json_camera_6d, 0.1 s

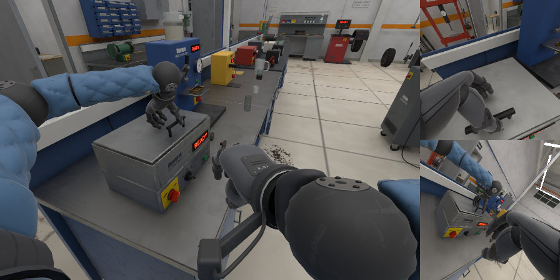R 31 84 344, -10 55 83, -22 -83 52, 31, tips 15 27 125, 26 74 125, 6 75 125, -15 75 121. L -141 -70 689, 28 60 75, 89 12 -43, 58, tips 16 -3 124, 26 -78 125, 6 -78 125, -15 -78 121. Head 36 32. Camera 565, 0 -85 -53
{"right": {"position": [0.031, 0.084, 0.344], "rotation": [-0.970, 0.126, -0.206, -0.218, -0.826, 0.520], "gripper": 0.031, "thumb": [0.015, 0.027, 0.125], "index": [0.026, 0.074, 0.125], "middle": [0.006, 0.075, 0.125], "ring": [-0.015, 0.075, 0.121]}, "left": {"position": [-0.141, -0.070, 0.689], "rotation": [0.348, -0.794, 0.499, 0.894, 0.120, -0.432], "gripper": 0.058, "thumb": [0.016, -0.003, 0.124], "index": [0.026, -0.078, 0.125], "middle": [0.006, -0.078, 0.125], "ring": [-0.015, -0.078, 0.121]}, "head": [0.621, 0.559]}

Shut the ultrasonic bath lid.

{"right": {"position": [0.029, 0.084, 0.345], "rotation": [-0.971, 0.128, -0.204, -0.218, -0.825, 0.522], "gripper": 0.031, "thumb": [0.015, 0.026, 0.125], "index": [0.026, 0.074, 0.125], "middle": [0.006, 0.075, 0.125], "ring": [-0.015, 0.075, 0.121]}, "left": {"position": [-0.165, -0.073, 0.697], "rotation": [0.334, -0.796, 0.505, 0.902, 0.114, -0.416], "gripper": 0.021, "thumb": [0.018, -0.041, 0.119], "index": [0.026, -0.078, 0.125], "middle": [0.006, -0.079, 0.124], "ring": [-0.015, -0.078, 0.121]}, "head": [0.622, 0.560]}
